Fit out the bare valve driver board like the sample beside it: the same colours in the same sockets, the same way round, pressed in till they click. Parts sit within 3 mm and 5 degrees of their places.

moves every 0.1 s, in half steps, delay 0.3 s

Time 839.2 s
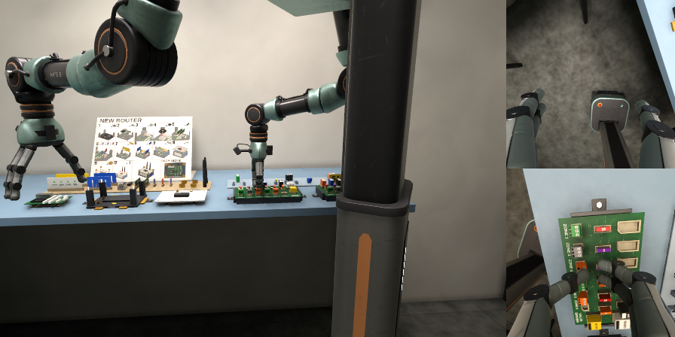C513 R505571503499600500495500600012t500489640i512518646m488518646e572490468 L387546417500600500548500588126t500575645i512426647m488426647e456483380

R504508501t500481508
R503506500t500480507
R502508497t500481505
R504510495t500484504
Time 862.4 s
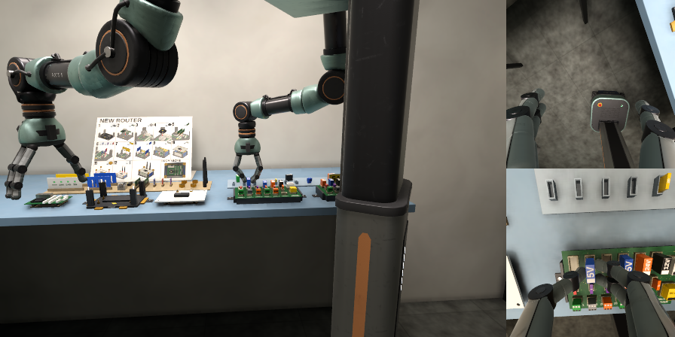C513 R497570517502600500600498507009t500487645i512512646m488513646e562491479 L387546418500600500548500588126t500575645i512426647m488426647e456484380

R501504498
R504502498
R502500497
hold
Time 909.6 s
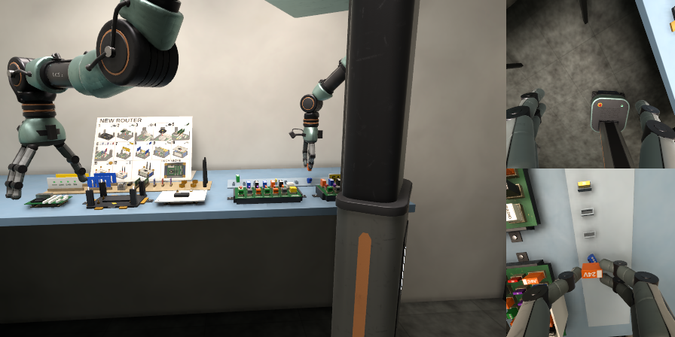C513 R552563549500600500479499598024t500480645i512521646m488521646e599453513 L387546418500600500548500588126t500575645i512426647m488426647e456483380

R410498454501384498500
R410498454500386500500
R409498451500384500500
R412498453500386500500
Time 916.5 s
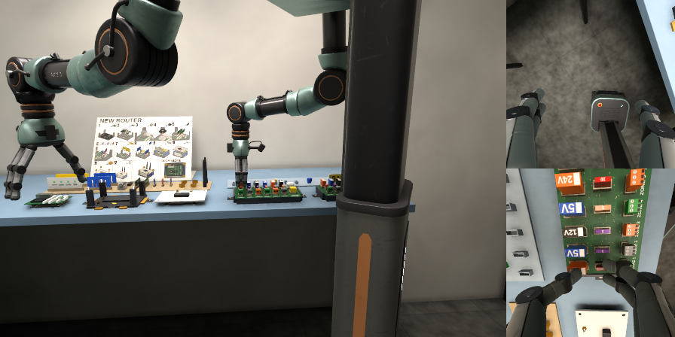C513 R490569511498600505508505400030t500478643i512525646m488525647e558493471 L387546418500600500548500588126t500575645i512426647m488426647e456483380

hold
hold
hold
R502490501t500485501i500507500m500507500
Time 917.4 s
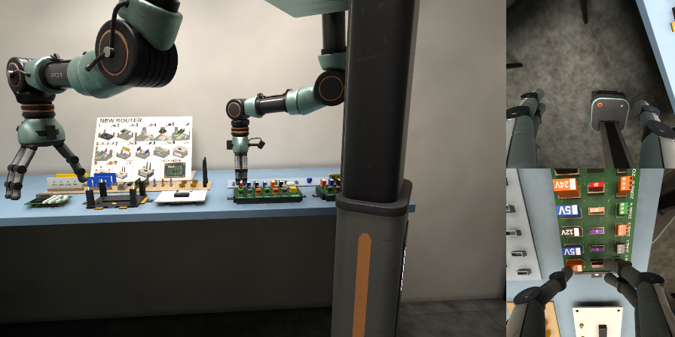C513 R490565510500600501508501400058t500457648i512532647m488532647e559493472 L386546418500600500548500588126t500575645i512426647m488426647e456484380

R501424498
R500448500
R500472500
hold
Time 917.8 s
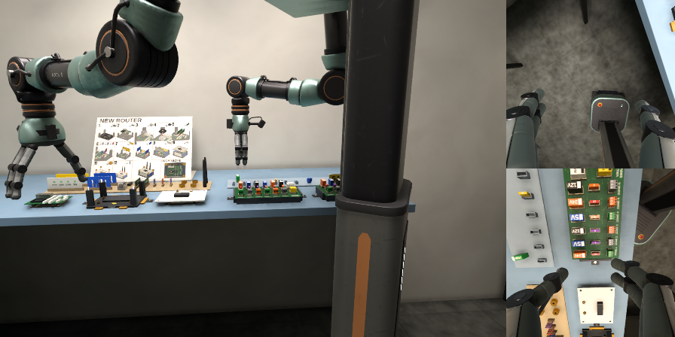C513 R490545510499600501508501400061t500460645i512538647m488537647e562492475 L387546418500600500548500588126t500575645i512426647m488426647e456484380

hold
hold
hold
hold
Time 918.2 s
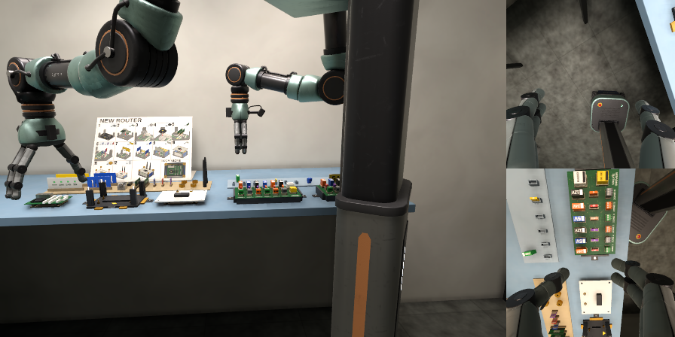C513 R490540510499600501508501400060t500460645i512538647m488538647e562492476 L386546418500600500548500588126t500575645i512426647m488426647e456484380

R503500500
hold
R503500500
hold
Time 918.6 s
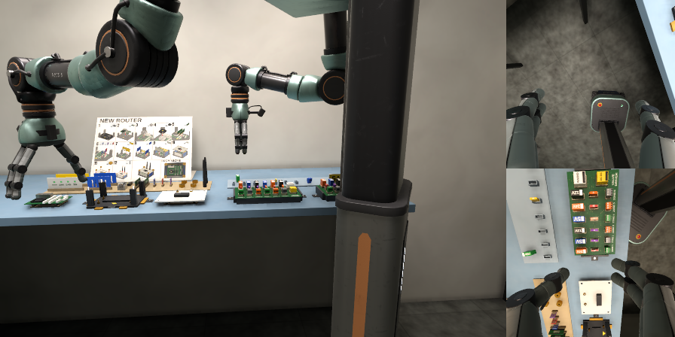C513 R490540510499600501508501400060t500460645i512538647m488538647e562492476 L387546418500600500548500588126t500575645i512426647m488426647e456484380

hold
hold
hold
hold
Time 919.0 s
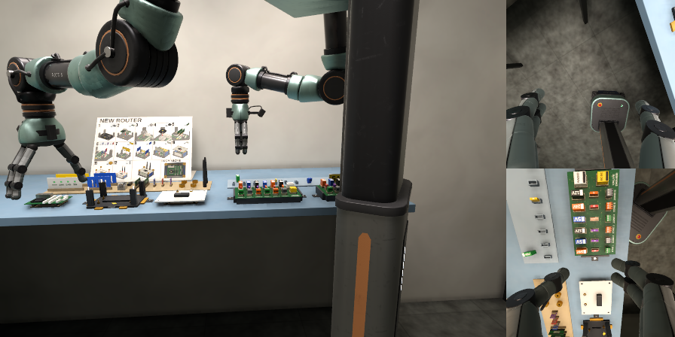C513 R490541510499600501508501400060t500460645i512538647m488538647e562492476 L387546418500600500548500588126t500575645i512426647m488426647e456484380

done
